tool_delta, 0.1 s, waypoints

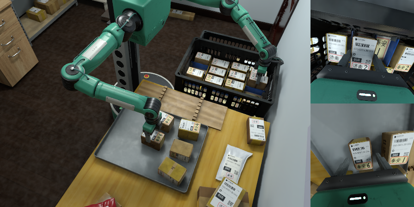R -16 1071 647, 0 100 0, 45 0 89, 83. L 654 1149 1096, 7 100 -3, -39 0 -92, 67. Base. Camera 1916, 0 79 61, 100 0 0

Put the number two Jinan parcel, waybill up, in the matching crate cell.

R499500520500501501500 L499500521499499500496 B500500500
